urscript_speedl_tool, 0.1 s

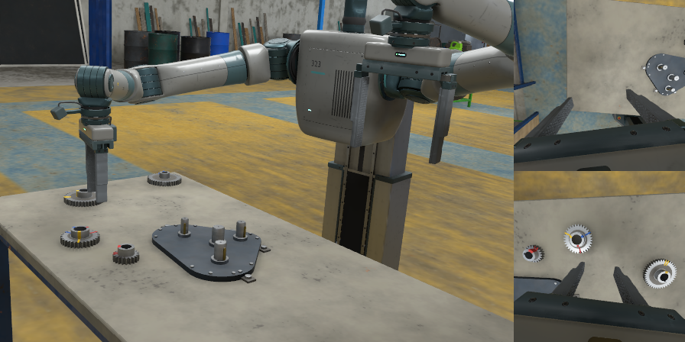R -349 428 1314, 1 100 2, -49 -1 87, 70. L 241 198 941, 0 100 0, -80 0 60, 128. Camera 1379, 2 26 97, 100 -7 0

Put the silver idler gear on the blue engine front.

speedl(in_tool([0.113, -0.146, 0.067, 0.00, -0.01, 0.04]), a=5) # right
rq_move(119) # right
speedl(in_tool([0.001, -0.005, 0.002, 0.00, 0.00, 0.00]), a=5) # left
rq_move(0) # left
